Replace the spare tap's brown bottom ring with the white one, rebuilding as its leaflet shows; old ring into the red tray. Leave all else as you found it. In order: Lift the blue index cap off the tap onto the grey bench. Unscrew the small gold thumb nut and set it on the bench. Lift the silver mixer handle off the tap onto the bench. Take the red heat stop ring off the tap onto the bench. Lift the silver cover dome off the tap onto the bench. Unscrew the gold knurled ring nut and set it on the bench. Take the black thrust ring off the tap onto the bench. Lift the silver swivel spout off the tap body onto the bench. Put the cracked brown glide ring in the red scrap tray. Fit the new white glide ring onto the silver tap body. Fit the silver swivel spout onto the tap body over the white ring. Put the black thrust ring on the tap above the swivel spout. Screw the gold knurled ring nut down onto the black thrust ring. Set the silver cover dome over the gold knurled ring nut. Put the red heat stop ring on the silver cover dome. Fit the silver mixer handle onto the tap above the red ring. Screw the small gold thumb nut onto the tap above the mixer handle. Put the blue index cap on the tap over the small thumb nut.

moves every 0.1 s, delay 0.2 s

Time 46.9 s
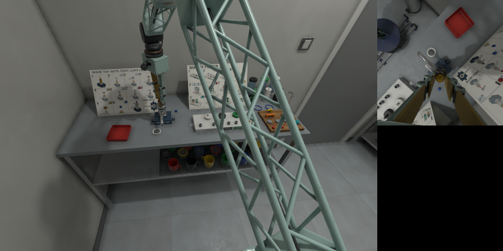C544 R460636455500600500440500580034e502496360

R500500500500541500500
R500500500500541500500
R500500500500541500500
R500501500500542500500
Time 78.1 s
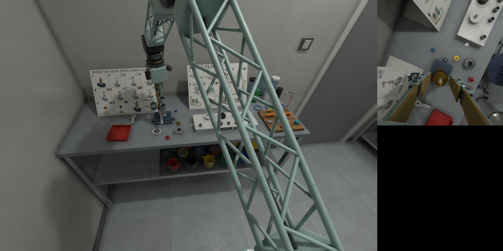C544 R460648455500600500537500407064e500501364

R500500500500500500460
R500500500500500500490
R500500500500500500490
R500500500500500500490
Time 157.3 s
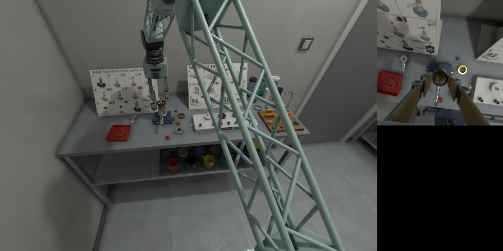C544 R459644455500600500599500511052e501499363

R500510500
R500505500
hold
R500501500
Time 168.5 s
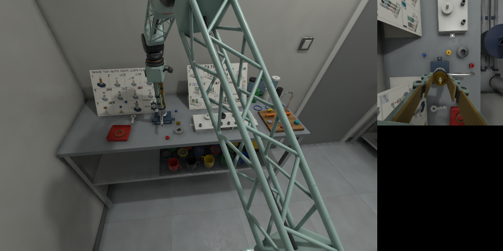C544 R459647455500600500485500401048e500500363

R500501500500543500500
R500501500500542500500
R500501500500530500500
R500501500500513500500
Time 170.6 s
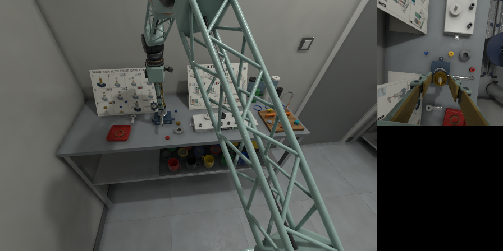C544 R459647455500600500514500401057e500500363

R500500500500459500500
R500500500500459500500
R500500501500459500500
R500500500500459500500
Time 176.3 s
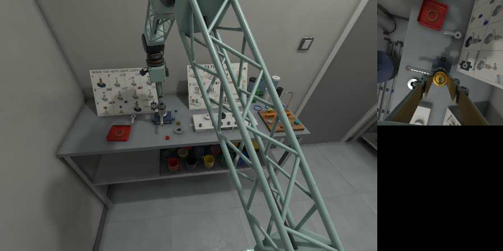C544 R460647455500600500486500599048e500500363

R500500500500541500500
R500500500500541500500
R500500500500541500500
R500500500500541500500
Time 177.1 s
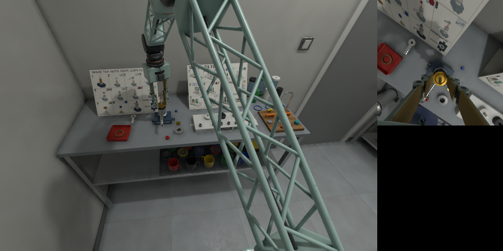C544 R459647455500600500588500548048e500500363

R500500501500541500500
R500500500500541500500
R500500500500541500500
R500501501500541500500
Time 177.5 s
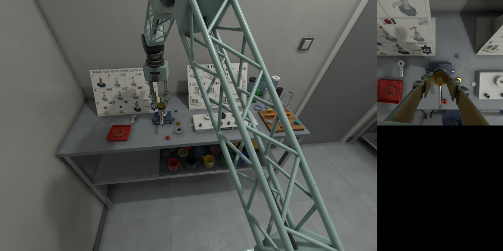C544 R459647455500600500599500489048e500500363

R500501501500541500500
R500501501500541500500
R500501500500541500500
R500501500500541500500
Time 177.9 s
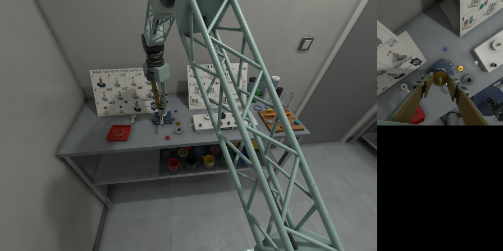C544 R459647455500600500576500435048e500501363

R500501500500541500500
R500501500500541500500
R500501500500541500500
R500501500500540500500
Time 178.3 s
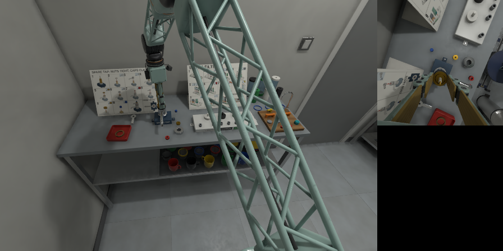C544 R459647455500600500525500403048e500501363

R500501500500541500500
R500501500500541500500
R500501500500541500500
R500501500500541500500
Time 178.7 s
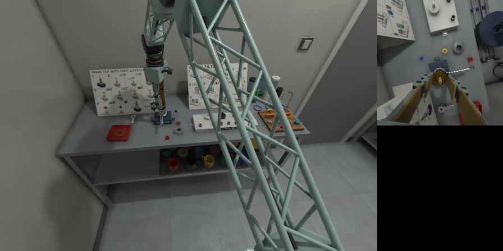C544 R459648455500600500466500406048e500501363

R500501500500539500500
R500501500500526500500
R500501500500511500500
hold
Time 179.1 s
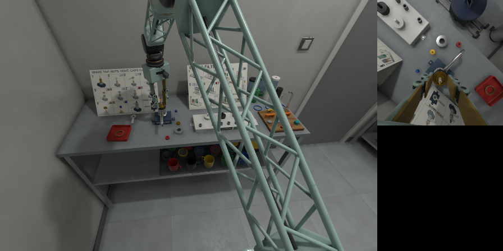C544 R459648455500600500421500439048e500501363

hold
R500501500500499500510
R500501500500499500509
hold
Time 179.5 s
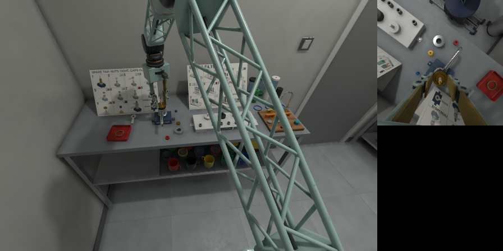C544 R459648455500600500418500443048e500501364

hold
R500499500500498500500
R500499500500485500500
R500500500500469500500
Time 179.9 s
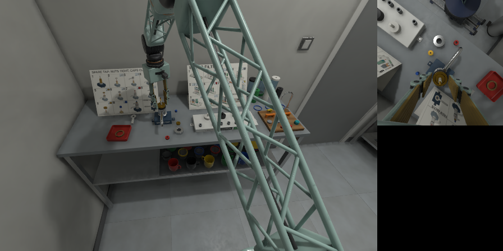C544 R459648455500600500418500442057e500501364

R500500500500460500500
R500500500500459500500
R500500500500459500500
R500500500500459500500
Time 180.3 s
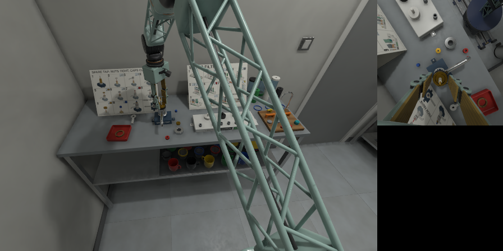C544 R459648455500600500451500413057e500501363

R500500500500459500500
R500500500500459500500
R500500500500459500500
R500500500500459500500
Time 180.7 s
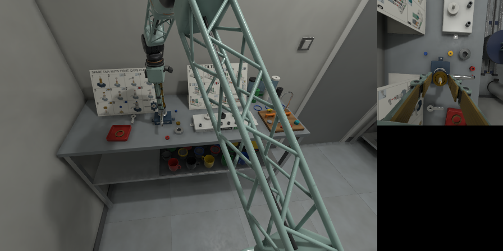C544 R459648455500600500510500400057e500501363

R500500500500459500500
R500500500500459500500
R500500500500459500500
R500500500500459500500
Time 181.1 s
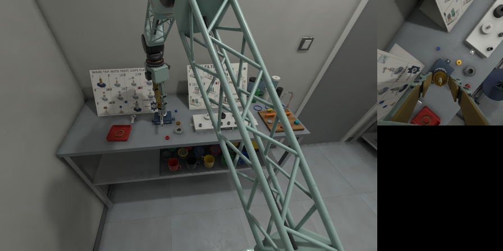C544 R459648455500600500565500424057e500501363

R500500500500459500500
R500500500500459500500
R500500500500459500500
R500500500500459500500
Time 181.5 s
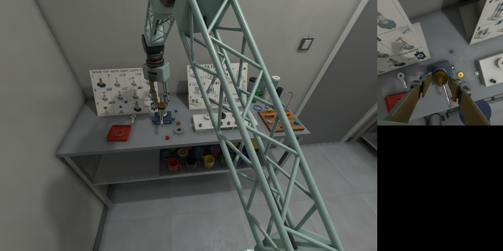C544 R459648455500600500597500474057e500500363

R500500500500460499500
R500500500500460499500
R500500500500459500500
R500500500500459500500
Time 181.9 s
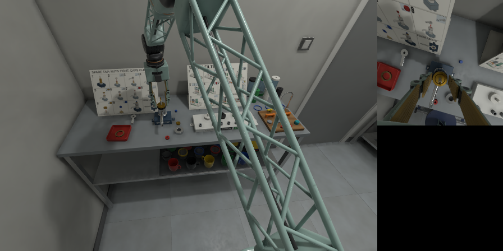C544 R459648455500600500594500533057e500501363

R500499500500459500500
R500500500500459500500
R500501500500459500500
R500500500500459500500
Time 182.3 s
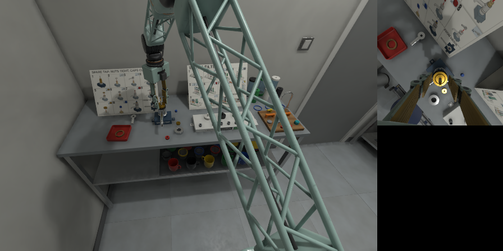C544 R459647455500600500559500581057e500501363

R500499500500459500500
R500500500500459500500
R500500500500459500500
R500500500500459500500
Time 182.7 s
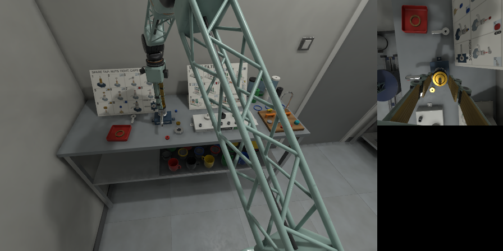C544 R459647455500600500502500600057e500501363

R500500500500459500500
R500500500500459500500
R500500500500459500500
R500500500500459500500
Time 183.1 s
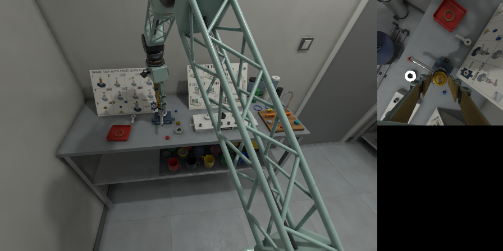C544 R459648455500600500445500584057e500501363

R500500500500459500500
R500500500500460500500
R500500500500459500500
R500500500500459500500
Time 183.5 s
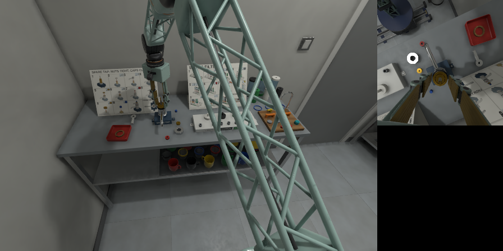C544 R459648455500600500407500537057e500501363

R500500500500460500500
R500500500500473500500
R500500500500489500500
hold
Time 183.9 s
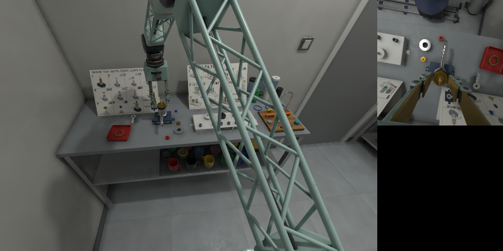C544 R459647455500600500402500480057e500501363

R500500500500501500460
R500500500500501500460
R500500500500500500460
R500500500500500500490
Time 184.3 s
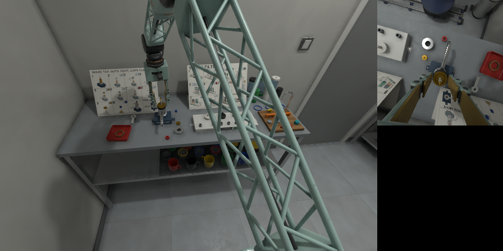C544 R459648455500600500403500476050e500501363

R500500500500500500490
R500500500500500500490
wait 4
R500500500500517500500
R500500500500534500500
R500500500500541500500
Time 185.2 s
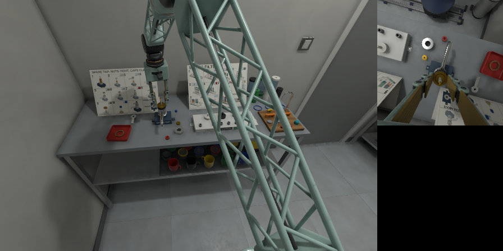C544 R459647455500600500403500476047e500501363

R500500500500540500500
R500500500500541500500
R500500500500541500500
R500500500500541500500
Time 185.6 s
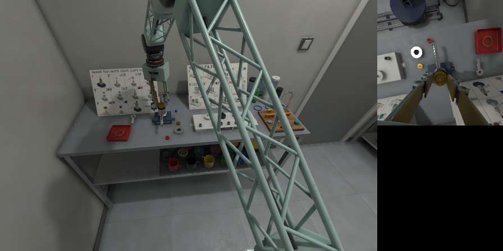C544 R459648455500600500404500529047e500501363

R500500500500541500500
R500500500500541500500
R500500500500541500500
R500500500500541500500
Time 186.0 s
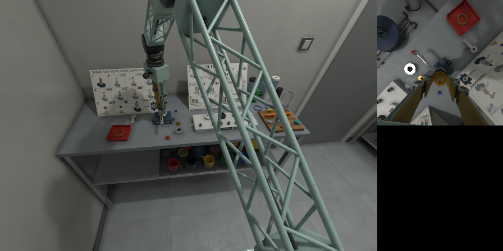C544 R459648455500600500438500579047e500501364

R500500500500541500500
R500500500500541500500
R500500500500541500500
R500500500500541500500
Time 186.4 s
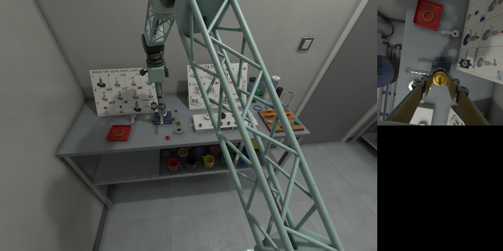C544 R460648455500600500494500600047e500501363

R500500500500541500500
R500500500500541500500
R500500500500541500500
R500500500500541500500
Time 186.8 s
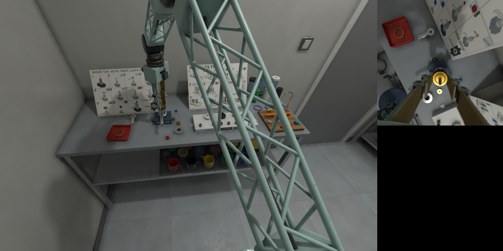C544 R460648455500600500551500586047e500501363

R500500500500541500500
R500500500500541500500
R500500501500541500500
R500500501500541500500
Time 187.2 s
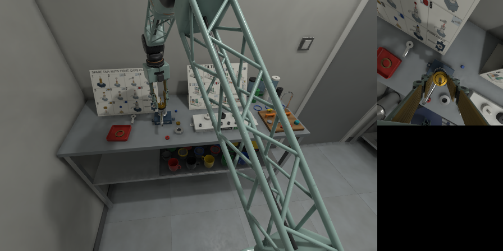C544 R459648455500600500591500541047e500501363

R500500501500541500500
R500500500500541500500
R500501500500541500500
R500501501500541500500
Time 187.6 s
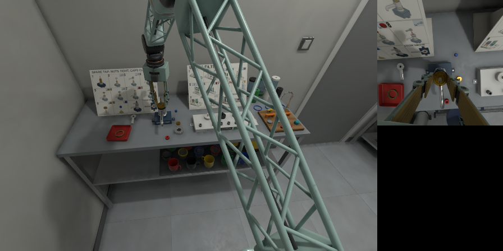C544 R459648455500600500598500482047e500501364

R500501501500541500500
R500501501500541500500
R500501500500541500500
R500501500500541500500
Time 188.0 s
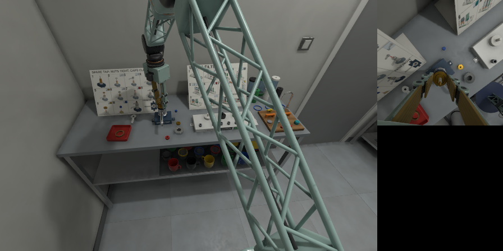C544 R459648455500600500571500430047e500501364

R500501500500541500500
R500501500500541500500
R500501500500541500500
R500501500500541500500
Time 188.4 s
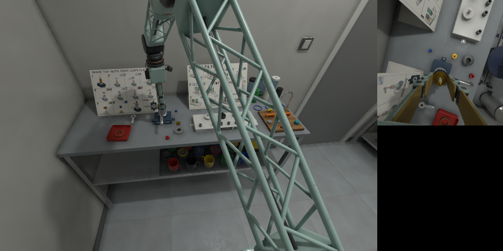C544 R459648455500600500518500402047e500501364

R500501500500540500500
R500501500500541500500
R500501500500541500500
R500501500500539500500
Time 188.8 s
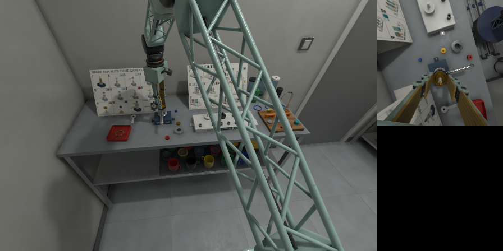C544 R459648455500600500460500408047e500501363

R500501500500526500500
hold
hold
R500501500500500500500
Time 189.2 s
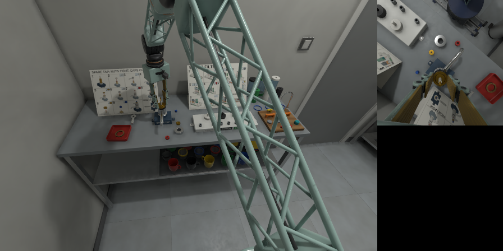C544 R459648455500600500420500441047e500501364

hold
R500501500500500500510
R500501500500500500509
hold
hold
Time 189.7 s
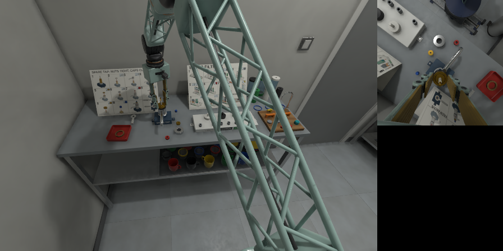C544 R459648455500600500418500442054e500501364

R500499500500497500500
R500499500500484500500
R500500500500469500500
R500500500500460500500
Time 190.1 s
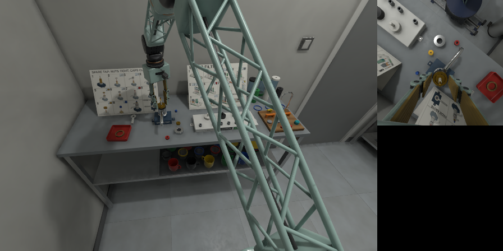C544 R459648455500600500421500439057e500501364

R500500500500458500500
R500500500500458500500
R500500500500458500500
R500500500500458500500
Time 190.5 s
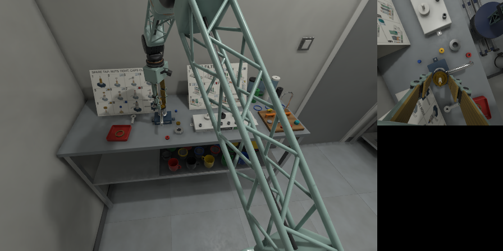C544 R459648455500600500466500406057e500501364

R500500500500458500500
R500500500500458500500
R500500500500458500500
R500500500500458500500
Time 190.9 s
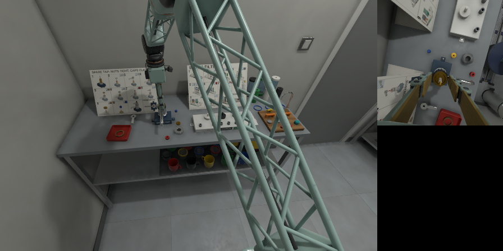C544 R459648455500600500527500404057e500501363

R500500500500458500500
R500500500500458500500
R500500500500459500500
R500500500500459500500
